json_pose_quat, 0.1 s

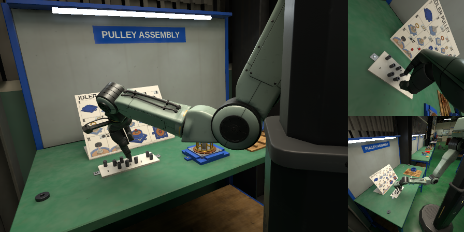R 243 575 57, 21 -15 -97, 71 70 4, 11, tips 19 35 148, 21 78 150, 8 52 89, -13 48 79. Base. Camera -360 150 352, 91 34 -23, 33 -94 -7
{"arm": {"position": [0.243, 0.575, 0.057], "rotation": [0.128, 0.383, 0.914, -0.031], "gripper": 0.011, "thumb": [0.019, 0.035, 0.148], "index": [0.021, 0.078, 0.150], "middle": [0.008, 0.052, 0.089], "ring": [-0.013, 0.048, 0.079]}, "base": [0.000, 0.000, 0.000]}

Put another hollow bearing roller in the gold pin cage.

{"arm": {"position": [0.240, 0.578, 0.035], "rotation": [0.123, 0.385, 0.914, -0.028], "thumb": [0.020, 0.035, 0.148], "index": [0.020, 0.077, 0.150]}}
